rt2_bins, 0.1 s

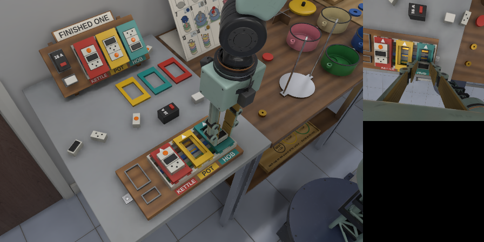R 451 -420 83, 0 0 -100, -100 0 0, 42. Base. Camera 829 -112 747, -38 -48 -79, -80 61 1

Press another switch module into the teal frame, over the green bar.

0 128 128 128 128 128 128 207 128 128 128
